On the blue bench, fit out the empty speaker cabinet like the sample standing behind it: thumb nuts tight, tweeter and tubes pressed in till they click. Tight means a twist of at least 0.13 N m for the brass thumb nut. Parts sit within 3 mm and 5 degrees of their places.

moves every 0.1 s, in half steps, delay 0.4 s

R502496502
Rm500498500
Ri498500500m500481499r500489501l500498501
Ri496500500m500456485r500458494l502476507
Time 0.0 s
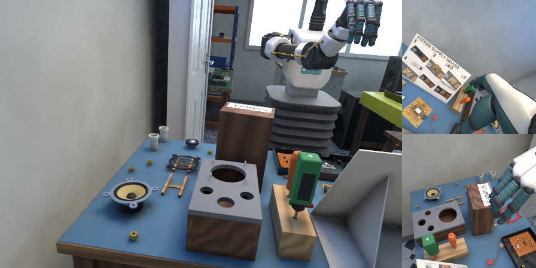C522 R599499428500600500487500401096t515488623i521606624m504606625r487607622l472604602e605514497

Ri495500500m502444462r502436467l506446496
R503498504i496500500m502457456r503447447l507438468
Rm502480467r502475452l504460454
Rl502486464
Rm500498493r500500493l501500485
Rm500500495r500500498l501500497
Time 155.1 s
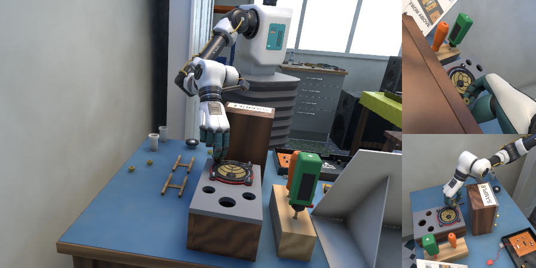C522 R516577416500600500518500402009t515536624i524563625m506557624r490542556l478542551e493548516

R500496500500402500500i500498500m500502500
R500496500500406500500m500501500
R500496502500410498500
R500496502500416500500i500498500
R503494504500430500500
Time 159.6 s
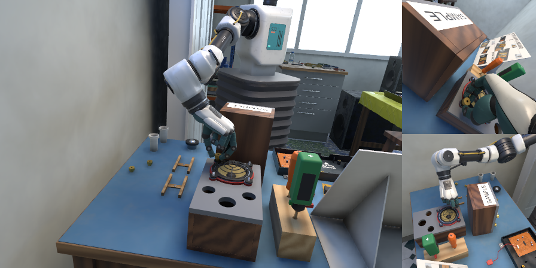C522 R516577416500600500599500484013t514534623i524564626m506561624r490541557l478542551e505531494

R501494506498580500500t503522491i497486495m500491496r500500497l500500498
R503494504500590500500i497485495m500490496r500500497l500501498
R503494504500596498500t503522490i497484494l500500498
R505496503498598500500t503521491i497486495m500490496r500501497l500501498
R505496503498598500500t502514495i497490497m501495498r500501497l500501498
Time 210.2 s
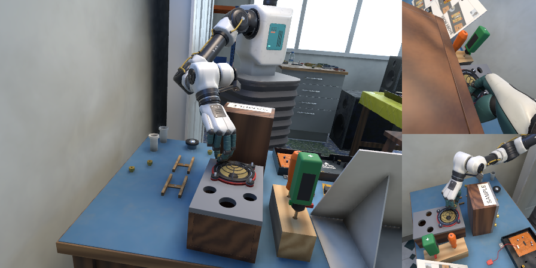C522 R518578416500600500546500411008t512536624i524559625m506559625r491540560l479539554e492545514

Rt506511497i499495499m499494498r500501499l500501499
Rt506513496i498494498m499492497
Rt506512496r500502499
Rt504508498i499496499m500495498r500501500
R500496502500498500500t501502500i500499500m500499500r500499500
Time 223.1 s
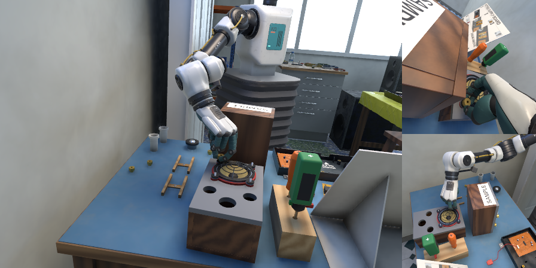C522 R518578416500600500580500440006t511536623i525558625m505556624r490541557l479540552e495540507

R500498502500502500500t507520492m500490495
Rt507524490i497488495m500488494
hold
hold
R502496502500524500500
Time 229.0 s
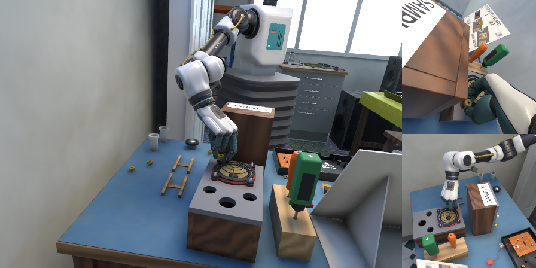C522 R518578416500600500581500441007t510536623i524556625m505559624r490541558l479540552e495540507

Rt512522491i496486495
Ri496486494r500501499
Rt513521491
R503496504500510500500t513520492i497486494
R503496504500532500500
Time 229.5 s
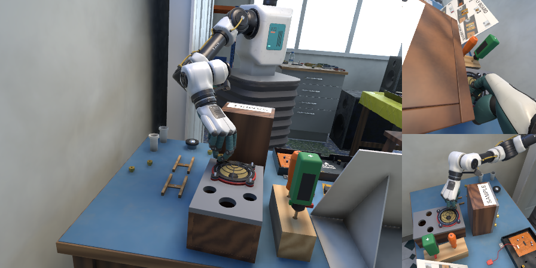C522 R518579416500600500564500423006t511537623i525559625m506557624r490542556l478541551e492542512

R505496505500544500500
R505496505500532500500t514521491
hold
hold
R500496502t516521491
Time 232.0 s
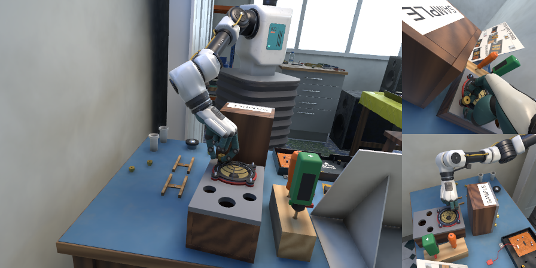C522 R518579415500600500596500472017t510531623i525567625m506560623r490543556l478541551e503535498

R503498504t505503501i499495500m500504502r500498511l501498509
R505496505i499500500r500498510l501498508
R505496505500502500500t502504500m500503501
Rt501506498i499496499m500498500r500500501
R503498504500502500500t502521491i498487496m500491496r500501498l500500498
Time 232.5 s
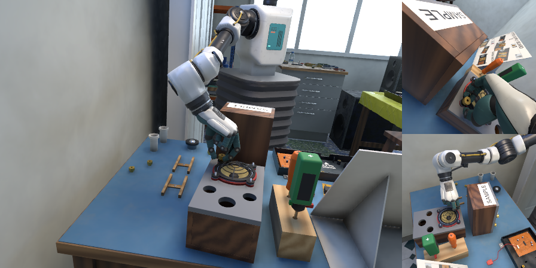C522 R518578416500600500598500482017t511531624i524565625m506562624r490542556l478541551e505533495

R503498504500502500500t505535481i497479492m499483492r500500497
R501496504500520502500t506540475i497477490m499480489r500500497l501500497
R501496504500542502500r500500497l501501497
R503494504498560500500t506539476i496476490m500482491r500500497
R503494506498564498500t506537477i493478490r500500497l500500498
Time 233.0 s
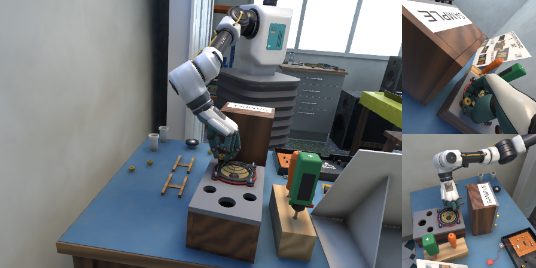C522 R518578416500600500598500481010t515537623i523562625m506561624r490540565l479539559e505533496

R507492505498548498500t506533480i494477490m501494497r500500497l500500498
R507494503500526500500t504530483i500475490m501498499l500500498
Rt503527486i501477491m500501501r500501497l500501498
Rt502522490i493482493m500507505l500501498
Rt502517493i495483494m501510506
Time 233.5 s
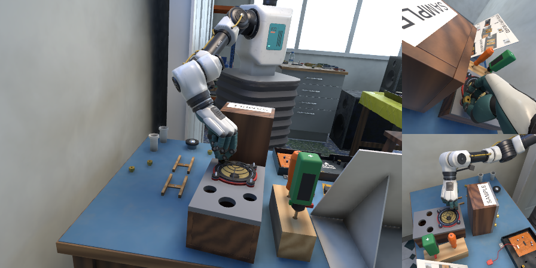C522 R518579416500600500587500450002t516541622i520566626m505551620r490540561l479540555e496539505

Rt501511496i498488497m501507504
Rt500503499i500497499m500501500r500500501l500500501
Rt500499500i500501500
R504496501t500497500i500503500m500504500
Rt500493500i499506500m500509502r500500501l500499501
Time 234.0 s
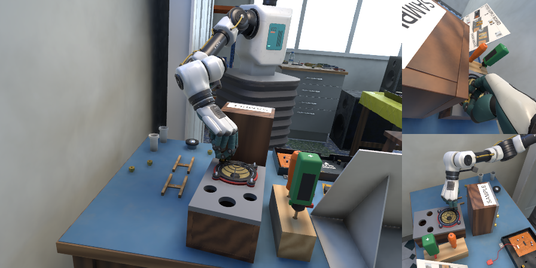C522 R518578416500600500580500440001t515541622i526566626m505548620r490541557l478541552e494540508

Rt500490500i499504499m501515504r500498503l501499504
Rt500491501i499499499m501519506r500498503
Ri499498499m501518506r500500505l500500503
Ri499497500m501512505l500500503
Rt500499501m501506503r500501503l500500502
Rr500500502
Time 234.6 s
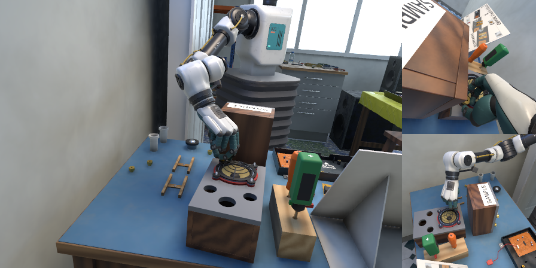C522 R519578416500600500580500441017t515532623i525569626m506557621r490540560l479540555e494540507

Rm500504502r500500502l500500501
Ri500499500
hold
R504502501m500504502l501499501
R509504502
hold
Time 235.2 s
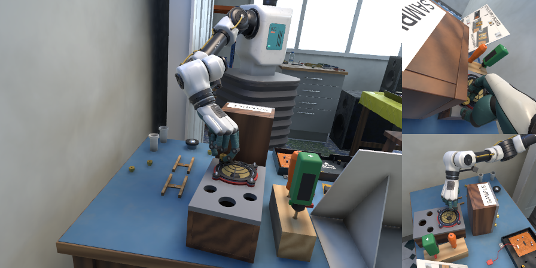C522 R519578416500600500581500441024t515528624i524567625m506566625r491540565l478540559e494540507

R507504503
Rm501506503
hold
Rm501507503
R503504504502492500500t500501500i500499500
R502504502502470500500
R502504500502448502500m501508503
R504504499502434502500
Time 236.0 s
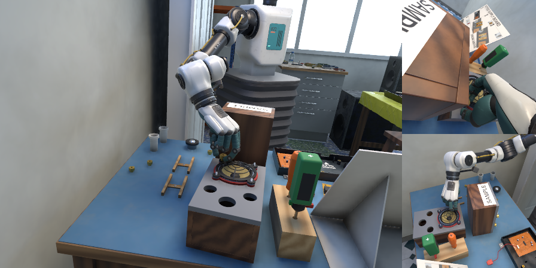C522 R519578416500600499580500441022t515527624i524566625m506564625r491540566l479539560e495540507

R506504501502436502500
R507502503502458500500m500509503
Rm500510503
Rm500511504
Rm500512504
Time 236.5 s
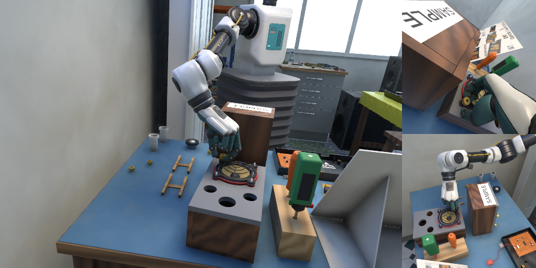C522 R519578416500600500595500469021t515528624i524565626m507563625r491540566l479539560e501537501

Rt500503500i500497500m501506504
R507504503t500505500i500494500m500498501
R509504504500500500500t500505500m500496501
R507506505t500505500i500494500m500496500
Rt500503499i499498499m500501500
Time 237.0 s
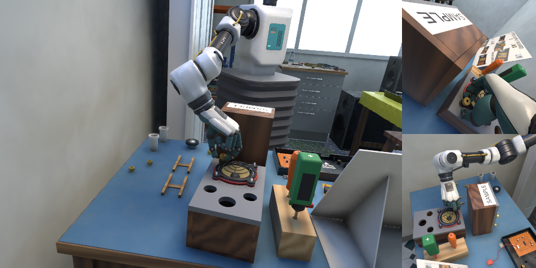C522 R519578416500600500598500481021t515528624i524565626m506563625r491540566l479539560e505534496

R501504504500502500500t502520492i498491496m500495497r499500498l500501498
Rt504533484i497485493m499489494r500500497l500500497
R501502504500520502500t505536482i497483493m499486493
R503500504502542502500t505539478i496480491m499484492r500500497l501500497
R503498506500560500500i496479490r500500497
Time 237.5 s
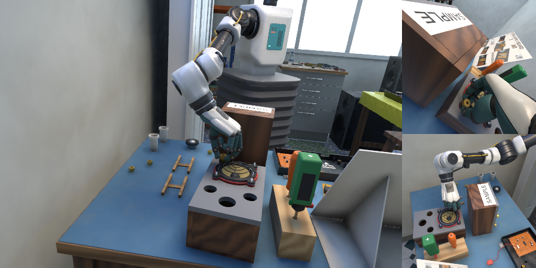C522 R520578416500600500598500481012t515532625i524559625m506558624r491540566l479539560e506534496

R503498506500566498500t505536480i497480491m500486493l501501498
R502498502498550500500t508535482m502487493r500500497l500500498
Rt510533484i500482493l500500498
Rt510529486i494489495m502487493r500501497l500500498
Rt508525489i494492496m499490495l500501498
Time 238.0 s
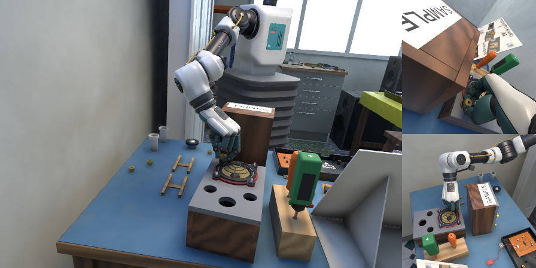C522 R520579417500600500589500455007t511536623i519559625m503557623r490540561l479539555e500538502

R503498504500500500500t508521491i497492496m498491496
Rt509519493i498492497m499492497r499501498
Rm500491496l500501499
R502498502500508500500t510522491i498490496m500490495r499501499
R502500502500534500500t510523491i497490496r500502499l500501499
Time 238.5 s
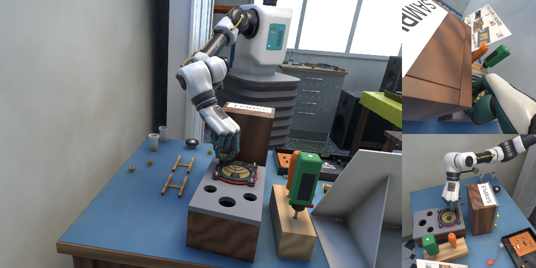C522 R520579416500600500581500441006t511536623i524556624m506558624r491541558l479540552e495541508

R502498502500550500500t510525489i497489495m500489495
R503498504500540500500t511527488i497489495m500488495
R502498502t513527488i497489495m499486494
Rt514527488m499485493
Rt515527488
Rt514525489i498491496m500487494
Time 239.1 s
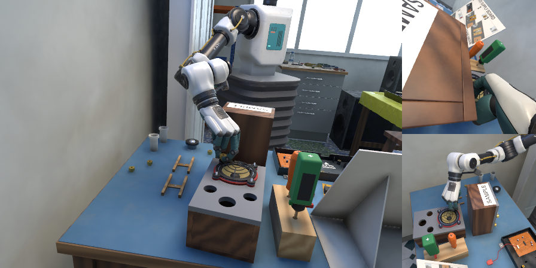C522 R520579417500600500569500428006t510536623i524556624m506559624r490543556l478542551e493542511

Rt507512497i499496499m499494498
Rt500499500i500501500m499500500
R502498502500500500500t500497500i500503500m499503500
R500500502500498502500t500496500i500505500m500505500
Rt501497500
R500498500500498500500m500504501
R500498500500474500500m500504502
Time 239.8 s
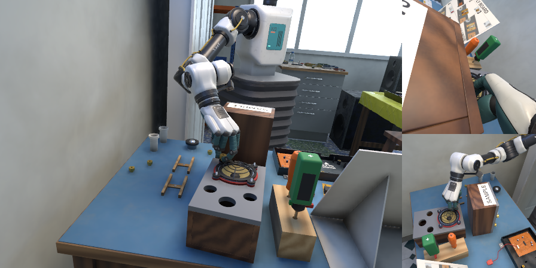C522 R520579417500600500564500423007t509535623i524555624m506560624r490543556l478542551e493543512

R500498500500438500500m500505502
R500498500500414500500m500506502
R502500498502408500500
R506500499502420500500m500507503
R507498503500450500500i499498499m500508504
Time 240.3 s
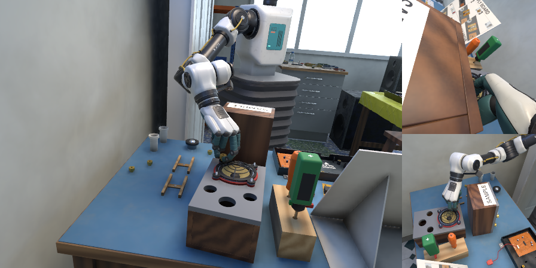C522 R520579417500600500568500427014t509531623i524561624m505561623r490543556l478542551e493543511

R507500505500480500500i499497499m500509504
Ri500499500m500510504
Ri500499500m500510504
Rt506501501i500500501m501506504r500497507l501498506
R502500502t506503501i499498501m501501502r500497510l501497509
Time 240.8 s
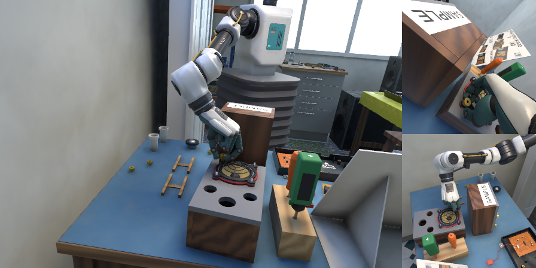C522 R520578416500600500598500480015t509531623i524561624m505560622r490543556l478542551e505534496

Rt505503501m501499502
R503500504500502502500t502503501i500497501m501498502
Rt501498500i500501500m500498501
R501502504500504502500t501505498i500498499m500501500
R500502502502506500500t503523492i498490496m499494497r500500498l500501498
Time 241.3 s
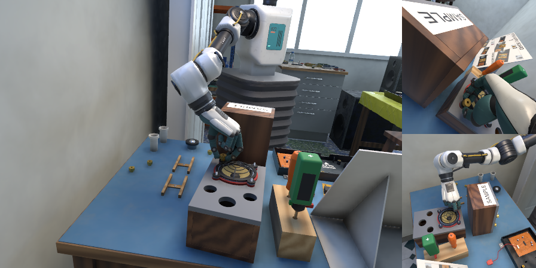C522 R520578416500600499598499482014t513532624i524561625m506561624r490540561l479539556e505534496

R500502502500524502500t505537483i497482493m499487493r500500497l501500497
R501500504500546500500t507544475i496478490m499482490
R503498504500560500500t505541476m499483491r500500497l501500497
R503498504500564500500t505538479m500485492r500500497
R504498501500548500500t507535482i497480491m501486493l500500497
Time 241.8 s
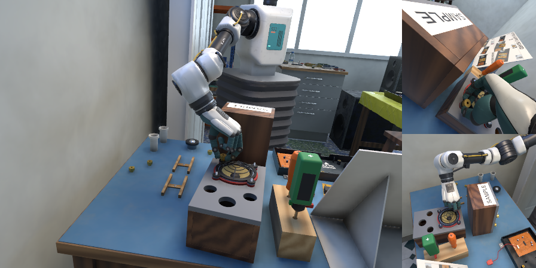C522 R520578416500600500598500481011t515533624i524558625m506559624r490540565l479539559e505534496

Rt507532484i497483492m498486493r500500497l500500498
R502498500498508500500t509527488i498487495m501489495l500500498
Rt509523491i497490496m499491496r500501497l500501498
Rt509520493i499491497m500492497
Rt508517494i498492497m500493497
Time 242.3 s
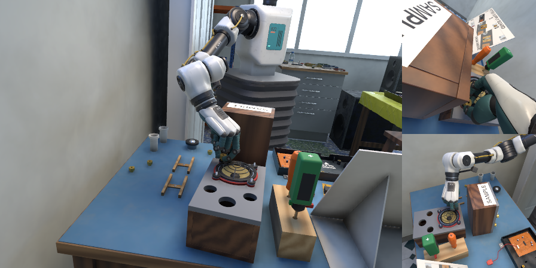C522 R520579417500600500583500443006t510537623i523556625m505558624r490540561l479539555e496540507

R502498502500510500500t508515495i498493497r499501499l500501499
R502498502500536500500
R502498502500550500500t508518494i498492497r500501499l500501499
R502498502500538500500t509521492i498491496m499491496r500501499l500501499
R502498502t511523491i497490496m499489495
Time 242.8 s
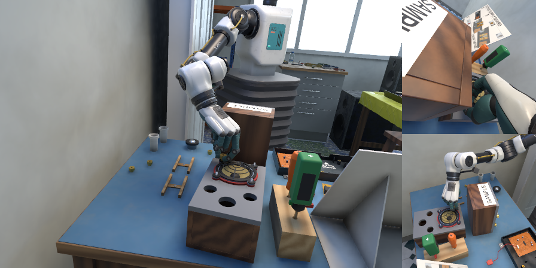C522 R520579416500600500581500441007t512536623i524557625m506559624r490541557l479540552e495541508

Rt512523491m499488495r500501499
Rt513524490
Rt511521492i498492497m500489496
Rt505509498i499496499m500496499
Rt500499500i500501500m500501500
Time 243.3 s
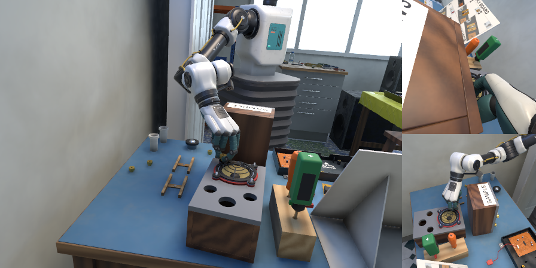C522 R520579417500600500564500423006t510536623i524555624m506560624r490542556l478541551e493543512

Rt500497500i500503500m500503500
Rt501496500i500505500m500505500
Rt504494500i500508500m500507500r500498503l500499503
Rt505494501i500509501m500509502r500498506
Rt504496501i500506501m501509503r500499505l501498506
Rt503499501m501510503r500499503l500499504
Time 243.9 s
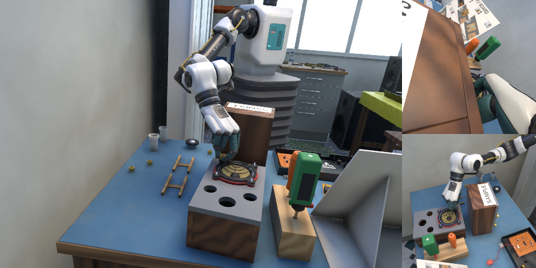C522 R521579417500600500564500423010t508534623i524556624m506560624r490543556l478542551e493543512

Rm501510503r500500502l500500503
Rm501510503r500500502l500500502
R504500499500500500500m501510503r500500502
Ri500502500m501510503r500500502l501500502
Rm501511503r500500502
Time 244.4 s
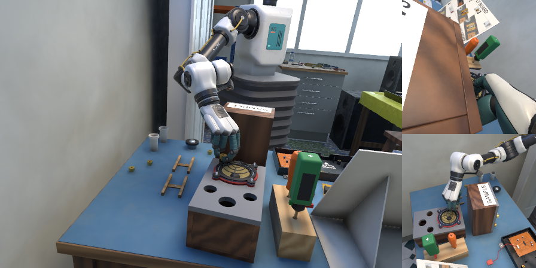C522 R520578417500600500564500423023t514527624i524565625m506565624r490541561l478540556e493543512

R504494501t500498499i500504500m501513503r500500502
R506478501t500498500r500500502l500499501
R498466498502504500500i500502500m501512503
R481464496502516500500i500499500m500507502
R460472495500530500500m499493499
R446484494500538500500m499489498
R442496495500542500500m499489498
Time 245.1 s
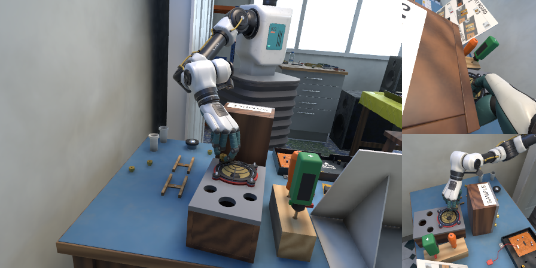C522 R520577417500600499564500423029t514527624i524568625m507573626r490540565l479540559e492543512

R440502493500542500500
R442506495500542500500
R446504496500542500500
R449504500500542500500
R452504505500542502500
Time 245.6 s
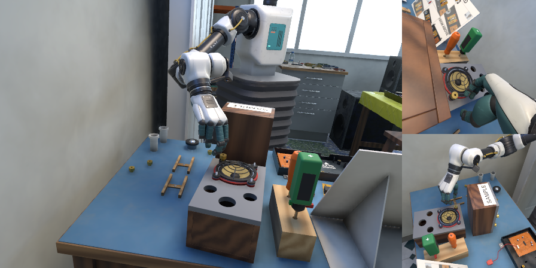C522 R511572415500600500544500410028t514526625i524568625m506570626r490540566l478539560e487539513

R456506513500542502500
R461506518500542502500
R463506521500542500500
R466508523500542500500
R468510527502542500500
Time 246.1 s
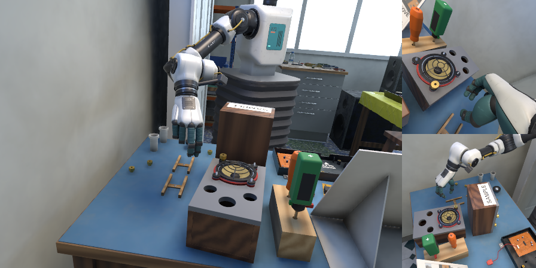C522 R497574414501600501511501401027t514526625i524568625m506567625r490540566l478539560e482537517

R472508532502542502500
R474508534502542502500
R475510538500542502500
R477510539500542500500
R480510543500542500500
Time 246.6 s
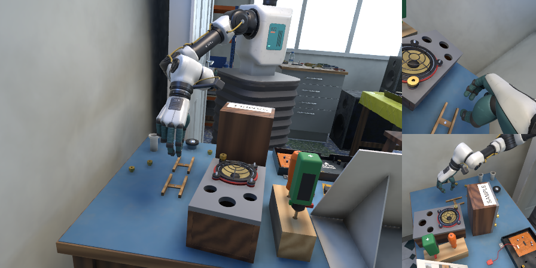C522 R488577418501600501476501403027t514526625i524568625m506567625r490540566l478539560e478536521

R480510543502542500500
R480512543502542500500
R480512543502542502500
R482512542500542502500
R480514543500542500500
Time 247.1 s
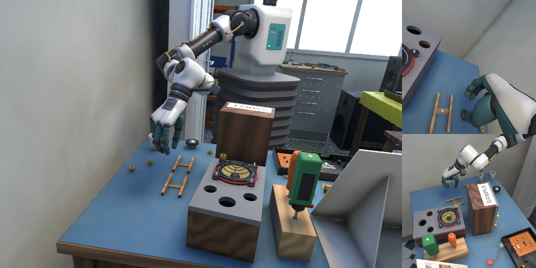C522 R482580427501600501445501417027t514526625i524568625m506567625r490540566l478539560e474535526

R480514543500542500500
R478516543502542500500
R480518543502542500500
R479518541500542502500
R477520541500542502500
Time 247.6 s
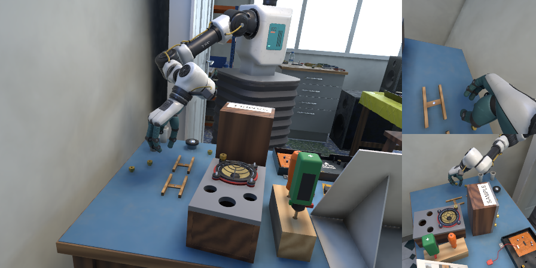C522 R477583437501600501419502441027t514526625i524568625m506567625r490540566l478539560e472534529

R477522539500542502500
R475524539500542502500
R477526539500542502500
R477530541498542502500
R479532537498538502500
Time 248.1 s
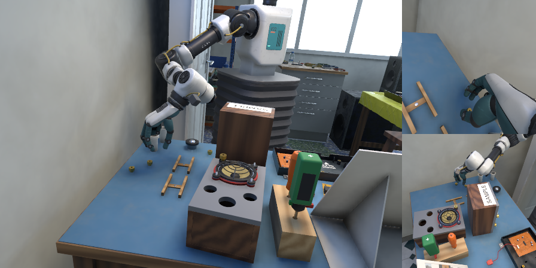C522 R471588446501600501404501472027t514526625i524568625m506567625r490540566l478539560e472536532

R482538532500532502500
R488534521500522500500
R496522511500512500500
hold
R502498502
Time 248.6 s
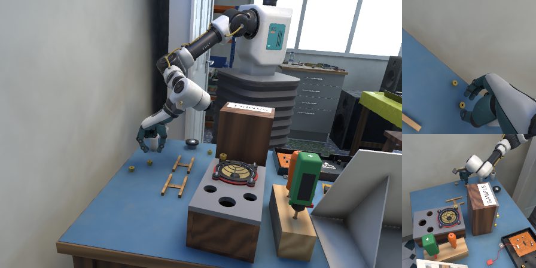C522 R465596456500600500400500506027t514526625i524568625m506567625r490540566l478539560e473539534

hold
hold
R502506502
R500520500
R502532500
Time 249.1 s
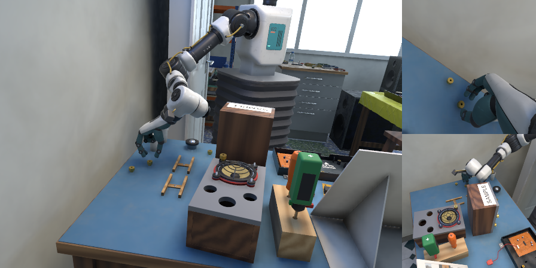C522 R463601458500600500401500517027t514526625i524568625m506567625r490540566l478539560e476543534

R502532500
R502522500
hold
hold
hold
hold
